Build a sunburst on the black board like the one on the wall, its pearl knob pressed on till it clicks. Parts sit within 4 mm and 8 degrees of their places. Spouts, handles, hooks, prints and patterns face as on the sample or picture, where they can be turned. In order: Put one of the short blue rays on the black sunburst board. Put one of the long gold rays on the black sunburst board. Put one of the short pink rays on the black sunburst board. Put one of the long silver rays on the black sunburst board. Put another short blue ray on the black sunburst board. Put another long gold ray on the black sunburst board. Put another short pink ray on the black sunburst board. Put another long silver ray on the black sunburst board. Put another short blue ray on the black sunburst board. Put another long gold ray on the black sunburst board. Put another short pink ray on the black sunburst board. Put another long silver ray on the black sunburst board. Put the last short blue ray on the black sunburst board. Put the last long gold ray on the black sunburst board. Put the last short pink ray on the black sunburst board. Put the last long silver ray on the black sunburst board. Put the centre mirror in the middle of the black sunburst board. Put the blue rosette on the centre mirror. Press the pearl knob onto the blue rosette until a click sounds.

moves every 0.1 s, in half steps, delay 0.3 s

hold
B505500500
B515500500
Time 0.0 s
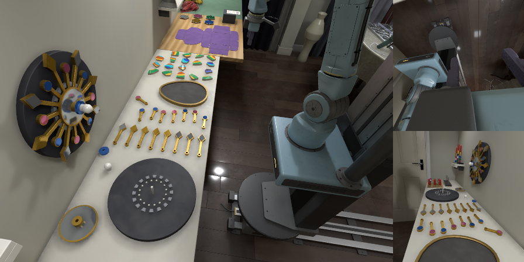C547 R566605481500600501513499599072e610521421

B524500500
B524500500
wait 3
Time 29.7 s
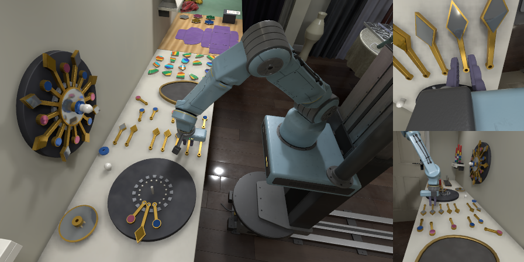C547 R500672389502599515599500487017e543556365

R504518503502498500500
R502514502
R502508500500500500483
R500502500
hold
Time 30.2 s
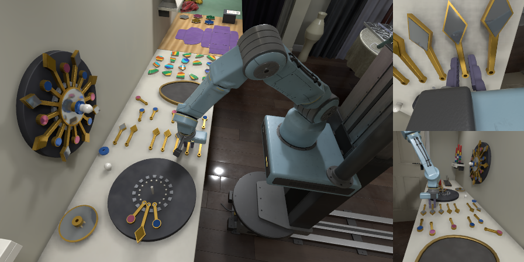C547 R500677390502599516599500488017e541558364

hold
hold
hold
R500496500
R500482500
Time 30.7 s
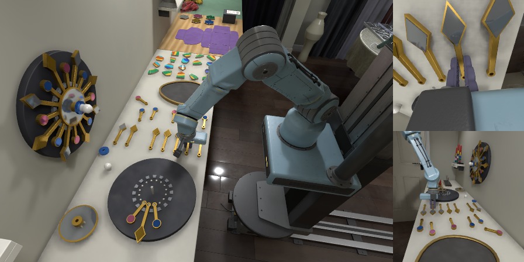C547 R500677390502599516599500487009e541559364

R498464498500498500500
R494438491500492500500e534460505
R486418477500480500500
R471414453500456500500
R455426428502432500500
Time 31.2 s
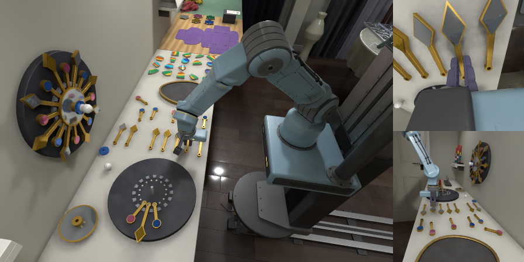C547 R500673390501599516599501488009e543556364

R447454416502420498500
R444478411500416500500
R444494413500416500500
R444500413500414500500
R445502409500414500500
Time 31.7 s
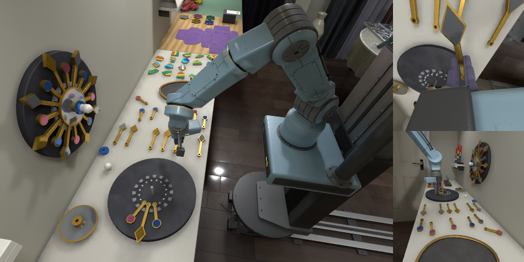C547 R491654375494599516594500534009e552547364

R442500411500414500500
R444500411500414500500
R444502413498416500500
R444504411498414500500
R444508413498416502500
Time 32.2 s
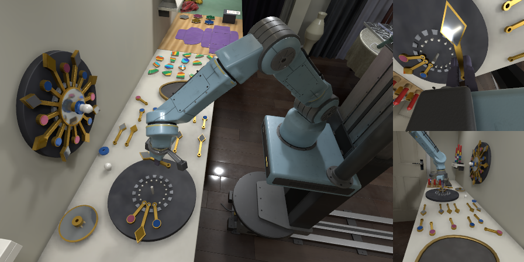C547 R476653351486599508540499591009e546553364

R447524416500420502500
R452540421500424500500
R466554446500446500500
R481558472498470500500
R494546491
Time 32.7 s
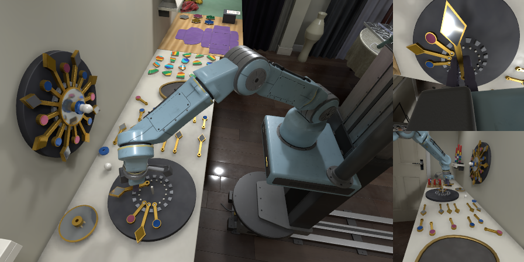C547 R460656326485599495457498590009e534569364

R498532498500498500500
R500516500
R500508500
hold
hold
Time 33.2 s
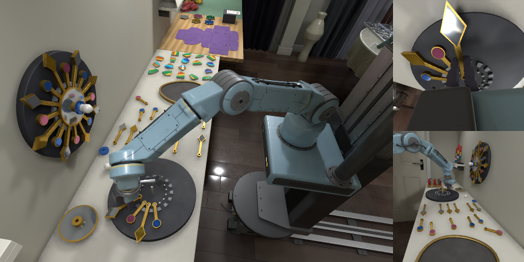C547 R456668320487599491440499580009e527584361

hold
R500506500500498502500
R502510500498496502500
R502516500
R500518502
R500516500
R500512500
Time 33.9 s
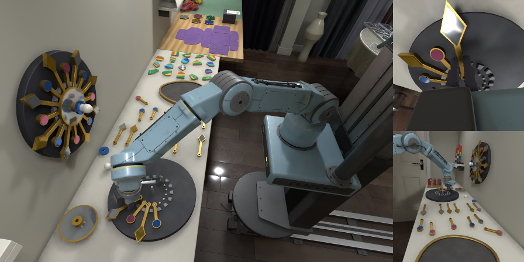C547 R456670320487599491439499579009e527585361

hold
hold
R500502500500500500510
R500502500500500500508
hold
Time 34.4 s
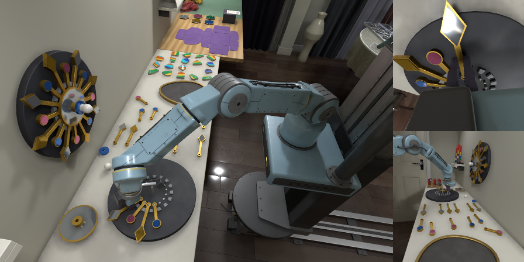C547 R456673320487599490439499579009e526587361

hold
R500498500
R500488498
R502476502500504500500
R499466514500510498500
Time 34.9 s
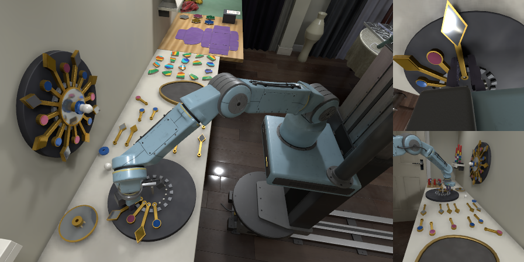C547 R456673320487599491439499579017e526587361

R495468544499524496500
R488478579495542493500
R485486605495558493500
R484492621496566491500
R485498627496570489500
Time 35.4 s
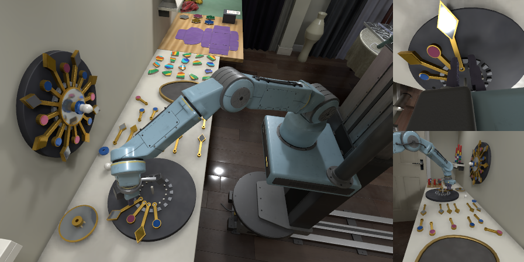C547 R456667324487599492446500584017e527582363

R484500629496570491500
R484500629496570491500
R483498625498570491500
R483500627498570491500
R484500623498568491500
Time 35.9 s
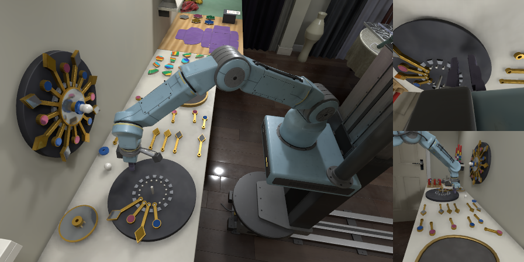C547 R452665356490599494504507600017e526575378

R484500629500570492500
R483502629499570494500
R483500627501570494500
R484500629501572494500
R486504624501568494500
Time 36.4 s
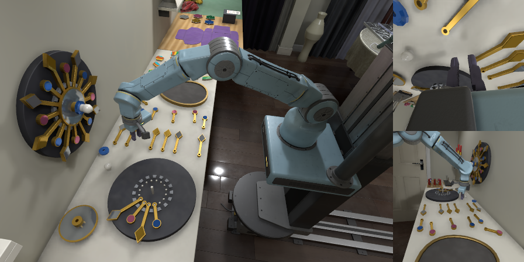C547 R448664391495600496565506576017e523577391

R484510621501566494500
R486518601501556496500
R491526576500542498500
R495530548502526498500
R498528520
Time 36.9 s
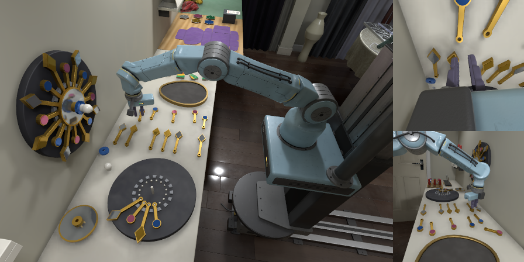C547 R443665425499600499598501520017e519589406

R499520504500502500500
R500510500
hold
hold
hold
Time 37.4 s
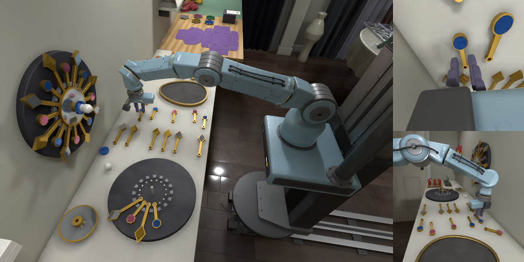C547 R442672436500600500600500499017e517599412

hold
R500508500
R502514500
R502520498
R502518498
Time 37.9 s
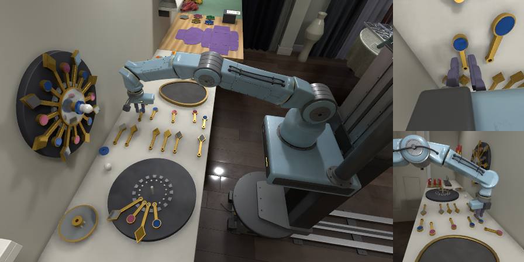C547 R442673436500600500600500499017e517599412

R502514498
R502508500500500502483
hold
hold
hold
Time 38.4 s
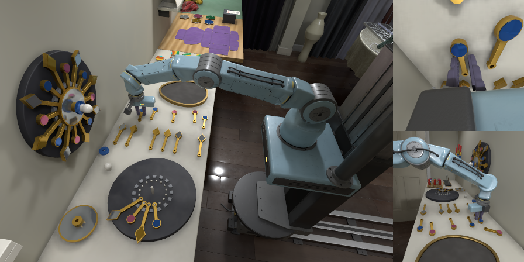C547 R443677436500600500600500499017e517601412

hold
hold
R500496500
R500484500
R499468494500498500500
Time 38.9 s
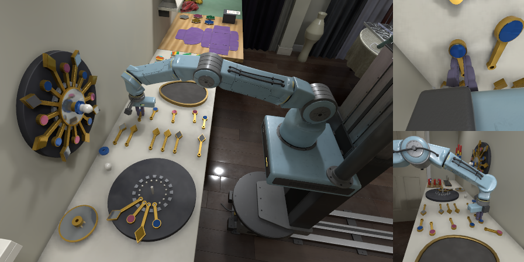C547 R443677436499600500600501499009e517600412

R502452472502486500500
R505444444502472498500
R508454410500458498500
R510474388500446500500
R511490374500440500500
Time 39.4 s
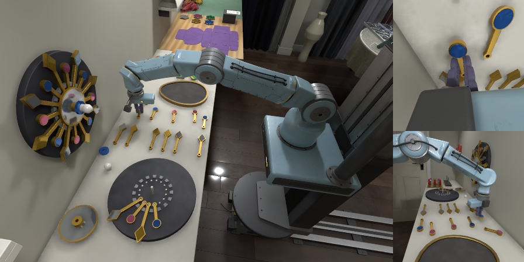C547 R443669432499600500600501506009e518595410

R511496374500440500500
R510500376500440500500
R513500374500438500500
R512500376502440500500
R511500374500440500500
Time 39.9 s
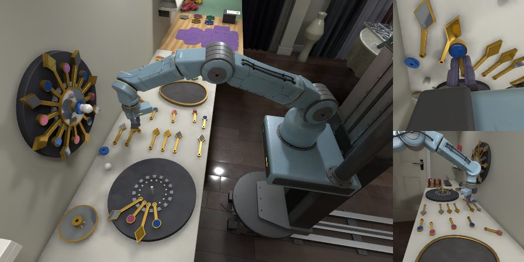C547 R446664401499600500583501555009e521583395

R511500372500438500500
R512500376500440500500
R510500376500440500500
R511502374500438500500
R512504380500440500500
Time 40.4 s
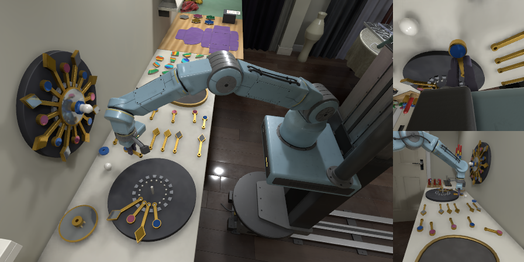C547 R449664367499600500540500592009e523581379

R510504388500446500500
R507512412500458500500
R507516436500468500500
R503516462500482500500
R502516482500492500500
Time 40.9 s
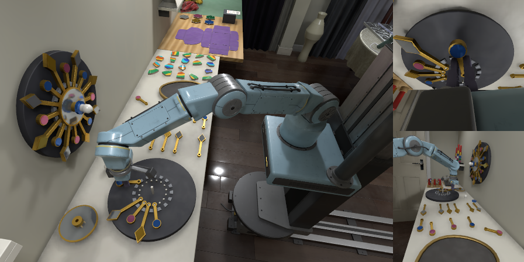C547 R451665334500600501487499599009e524590363

R501512496
R500506500
hold
hold
hold
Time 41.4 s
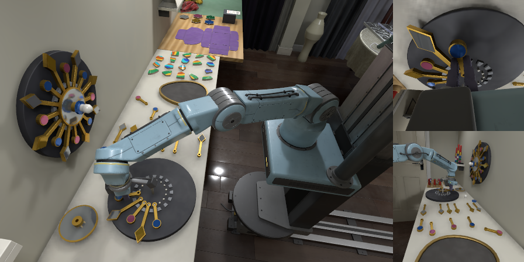C547 R452669327500600501474499597009e524597358

R500504502
R500510502500498498500
R500514502
R500518500
R500514500
R500510500
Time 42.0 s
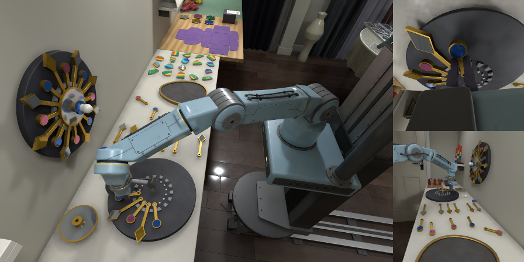C547 R452670327500600501474499597009e524598358

hold
hold
R500504500500500500510
R500504500500500500508
hold
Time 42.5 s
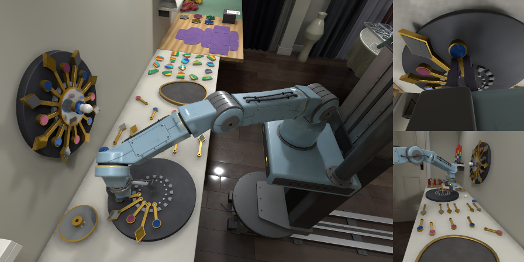C547 R452673327501600501474499597009e524600358

hold
R500496500
R501486496
R502474500500504500500
R502466513500512502500
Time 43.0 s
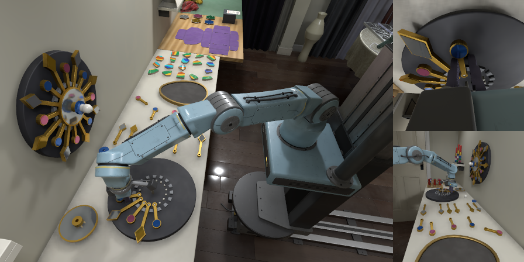C547 R452673327501600501474499597017e524600358

R502468539500528502500
R505476568500550500500
R504486591500568500500
R502492602500576500500
R499496606500580500500
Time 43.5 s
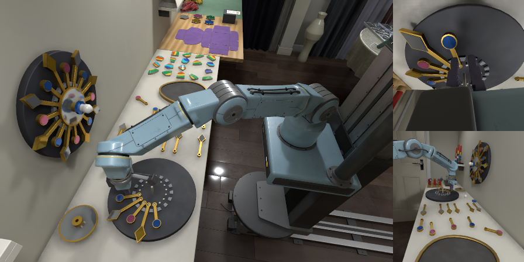C547 R453666333500600501489499599017e525592360

R493498607500582500500
R483500605500582500500
R475500603500580498500
R470500602500582498500
R462502600500580500500
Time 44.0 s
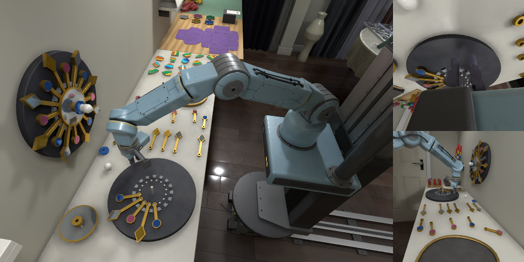C547 R452664361499600500559500581017e526579372

R457506595500578502500
R453512593500576500500
R458518577500564500500
R469528553500546500500
R481528533500528500500
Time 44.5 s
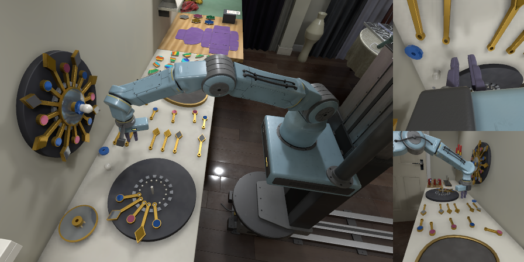C547 R444665385500600500597500526017e521586382

R491526516
R497518504500502502500
R500510498
hold
R500500500
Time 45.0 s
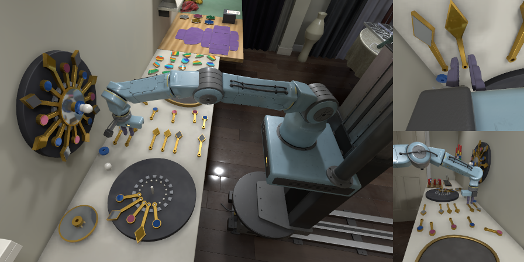C547 R437672399500600500599500487017e516602391

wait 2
R502508500
R502516500
R502520500
R502518500
R502512500
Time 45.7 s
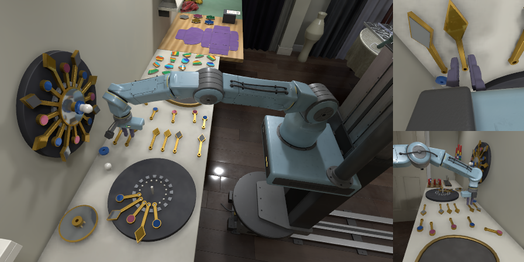C547 R437674399499600500599501487017e516602391

R500506500500500500483
hold
R500502500
hold
hold
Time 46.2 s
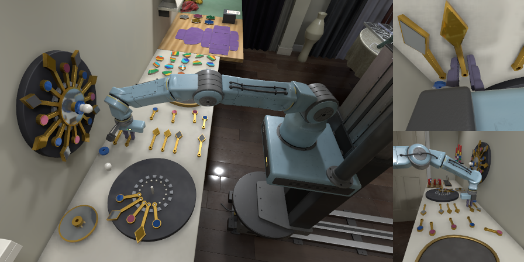C547 R437677399499600500599501487012e515603391

hold
R500498500
R500486500
R503468495500496500500
R515450474500482500500
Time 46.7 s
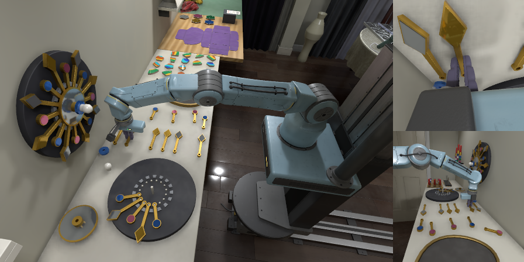C547 R437677399499600500599501487009e515603391

R529442449500464500500
R544454421502442500500
R552472400502426498500
R551488388500420498500
R541496386500418500500
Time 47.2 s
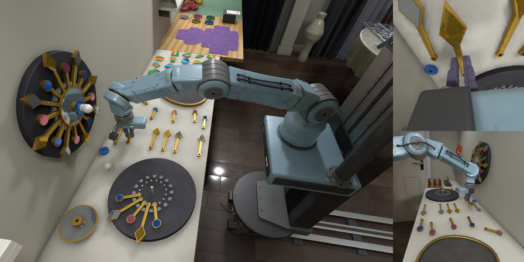C547 R441666391499600500600501507009e518592387

R529500385500418500500
R517502383500418500500
R505504385500420500500
R497506391500426500500
R493512413500442500500
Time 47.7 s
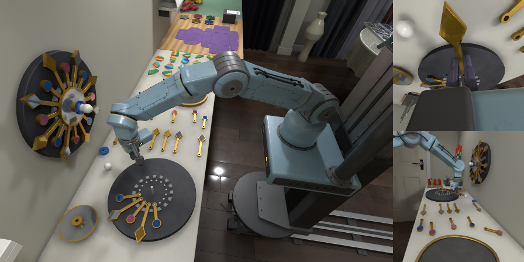C547 R452664360500600500567500574009e525579373

R492516435500456500500
R495516464500474500500
R497516483500488500500
R499510496
R500508498
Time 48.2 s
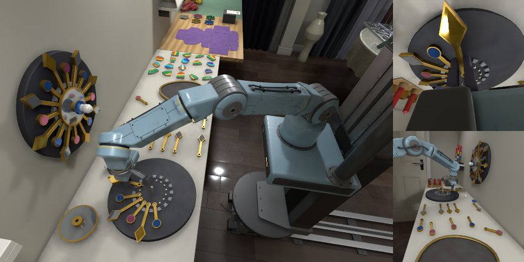C547 R451666338500600501519499598009e525590362

R500502500
hold
hold
R498504500498498500500
R498508500
R500514500
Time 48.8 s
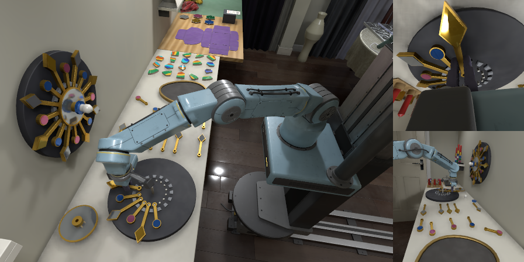C547 R451669336500600501514499599009e524593361

R500516500
R500514500
R500510502
hold
hold
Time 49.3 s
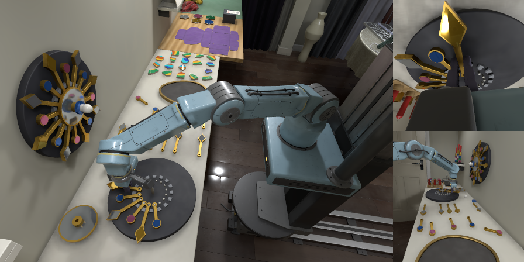C547 R451672335500600500513500599009e524595362

R500504500500498500510
R500504500500498500508
hold
hold
R500494498
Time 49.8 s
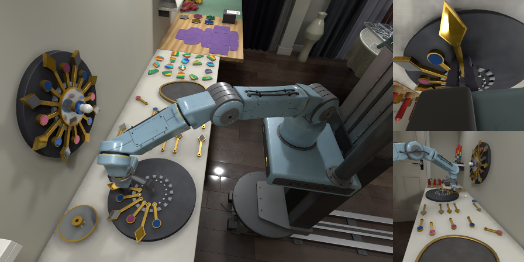C547 R451673335500600500513500599012e523595362

R499486496
R499474504500502500500
R498468518
R494468550502506502500
R491476586504512503500
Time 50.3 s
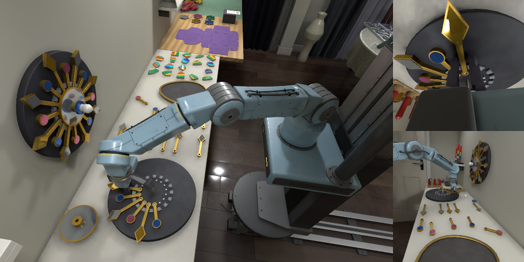C547 R451671335500600500512500599017e524595361

R488486614504516503500
R487494628501518504500
R486498634501518504500
R485498636503516505500
R485500636503516505500
